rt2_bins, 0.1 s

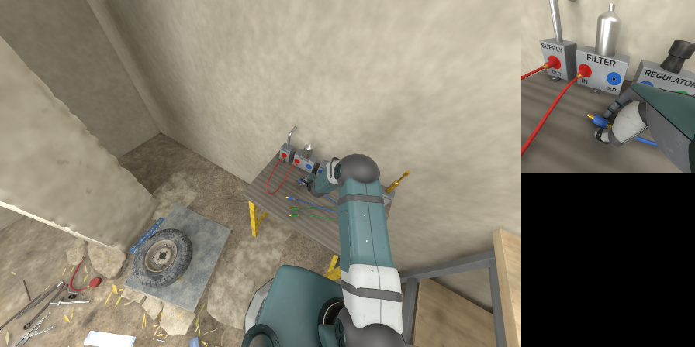R 645 255 14, 11 49 -87, 97 -23 0, 14, tips 16 26 124, 16 67 126, 6 43 74. Base. Camera 6 206 856, 55 28 -79, 45 -89 0

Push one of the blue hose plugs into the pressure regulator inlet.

0 128 128 128 128 128 128 214 128 128 128 128 128 128 128 128 128 128 128 128
